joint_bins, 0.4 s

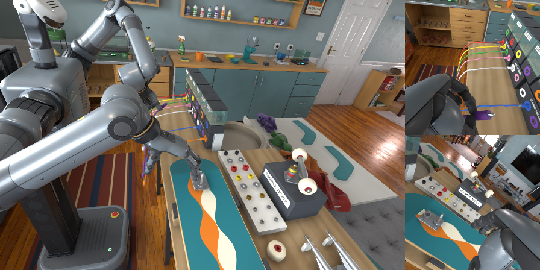R joints -22 85 49 107 -91 82 -172, 444 -421 1175, 0 -1 -100, 100 0 0, 96, tips 17 -13 122, 29 106 123, 6 107 125, -18 107 121. L joints 138 34 -107 102 -67 89 26, 436 -14 1131, 63 -7 -77, 31 -89 34, 0, tips 15 -37 107, 24 -52 110, 6 -45 65, -13 -42 58. Torso joints 664. Base. Camera 393 -826 1570, 24 79 -56, 97 -21 12

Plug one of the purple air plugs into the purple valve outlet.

128 128 128 128 128 128 128 255 128 128 128 128 128 128 128 128 128 128 128 128 94 85 103 80 116 131 119 0 128 130 129 128 128 128 128 129 130 128 129 131 128 128 128 128
